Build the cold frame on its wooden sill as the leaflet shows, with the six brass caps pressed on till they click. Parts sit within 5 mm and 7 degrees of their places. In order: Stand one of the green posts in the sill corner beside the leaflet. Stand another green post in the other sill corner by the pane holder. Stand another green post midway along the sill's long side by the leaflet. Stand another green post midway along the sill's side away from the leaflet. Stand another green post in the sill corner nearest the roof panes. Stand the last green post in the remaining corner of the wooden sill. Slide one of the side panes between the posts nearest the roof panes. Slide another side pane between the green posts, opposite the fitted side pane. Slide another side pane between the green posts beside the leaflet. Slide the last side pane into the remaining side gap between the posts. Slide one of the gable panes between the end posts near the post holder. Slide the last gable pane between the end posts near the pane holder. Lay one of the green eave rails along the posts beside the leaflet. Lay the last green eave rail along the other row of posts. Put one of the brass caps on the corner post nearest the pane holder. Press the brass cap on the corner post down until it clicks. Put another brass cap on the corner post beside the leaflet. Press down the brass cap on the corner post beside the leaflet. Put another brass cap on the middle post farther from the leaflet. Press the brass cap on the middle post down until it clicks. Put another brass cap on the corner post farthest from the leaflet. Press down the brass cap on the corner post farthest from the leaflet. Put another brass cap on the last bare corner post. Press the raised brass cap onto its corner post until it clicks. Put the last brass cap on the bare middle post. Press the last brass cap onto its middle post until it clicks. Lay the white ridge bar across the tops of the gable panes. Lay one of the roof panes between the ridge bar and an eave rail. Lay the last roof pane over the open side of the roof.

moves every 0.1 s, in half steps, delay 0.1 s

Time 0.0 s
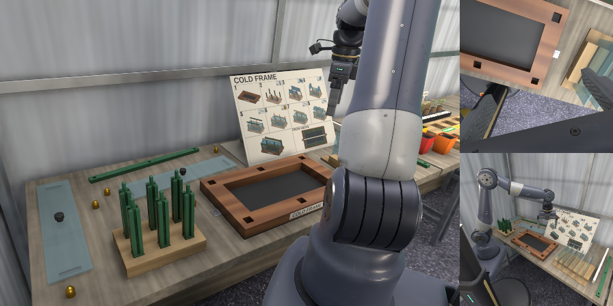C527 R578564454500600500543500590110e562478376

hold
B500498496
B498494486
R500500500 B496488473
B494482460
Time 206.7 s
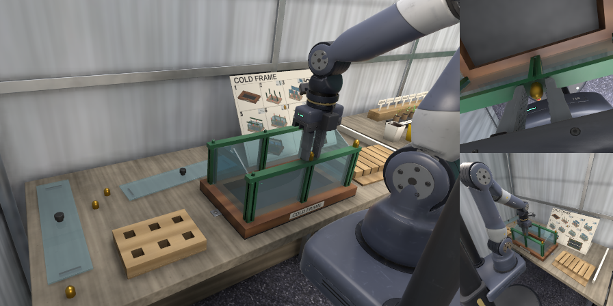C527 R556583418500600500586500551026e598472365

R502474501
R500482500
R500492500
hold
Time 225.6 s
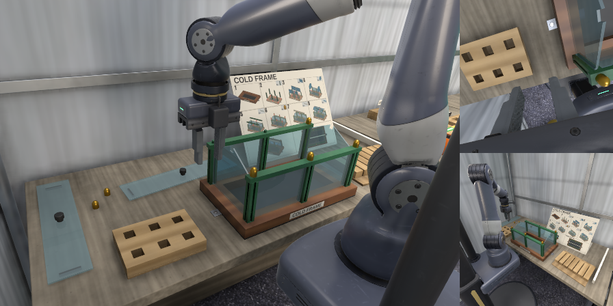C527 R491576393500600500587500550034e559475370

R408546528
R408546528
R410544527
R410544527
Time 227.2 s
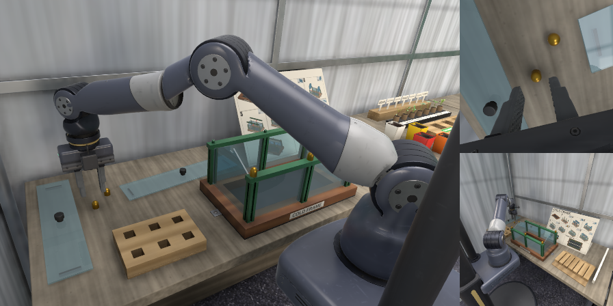C527 R424612413500600500586500551034e500526388

hold
hold
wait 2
R505496498
hold
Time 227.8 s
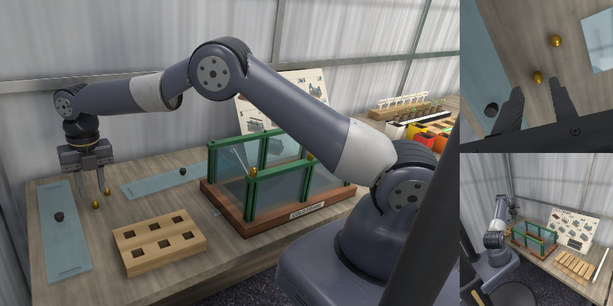C527 R424612413500600500586500551034e500526388

R503496499
hold
hold
R502510501
R502522501
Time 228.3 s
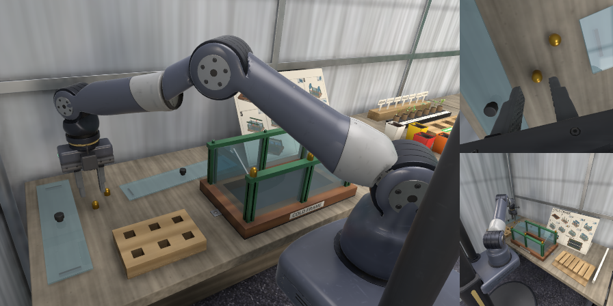C527 R424612413499600500586500551034e500526388

R502534501
R504540500
R503534499
R503522499
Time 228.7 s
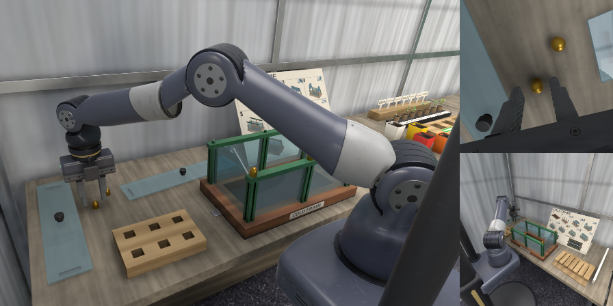C527 R424620413500600500586500551034e499530388

R502510501
hold
hold
R503496499500500500466
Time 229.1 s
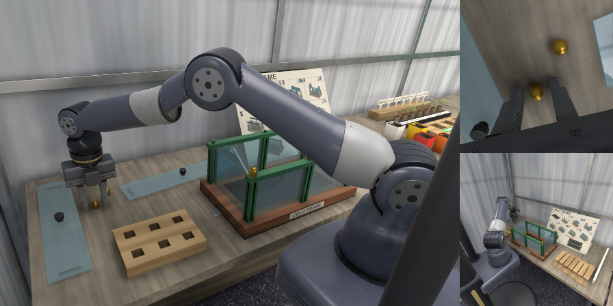C527 R424622413500600500586500551034e499531388

hold
R501498498
hold
hold
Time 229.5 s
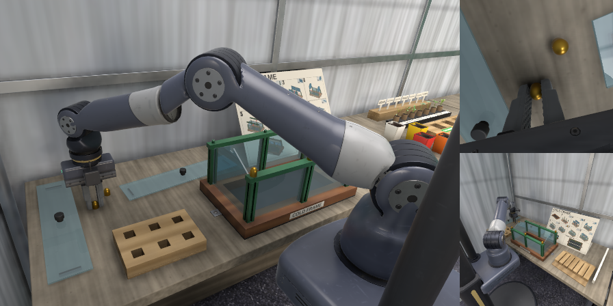C527 R424622413500600500586500551015e498531388

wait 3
R503490499
R504480500
R510460503
R520442505
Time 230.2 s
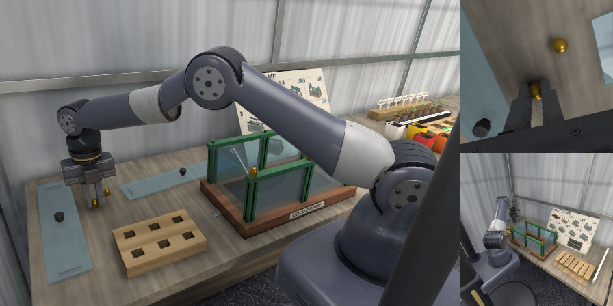C527 R424619413500600500586500551015e500528388

R541430512
R563426518
R580428523
R589436527
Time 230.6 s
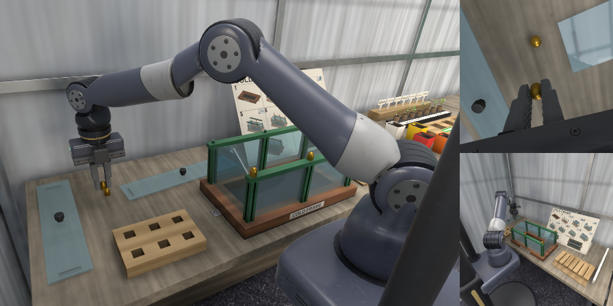C527 R434604416499600500586501551015e510511389

R592446526
R597450531
R597456529
R597458529
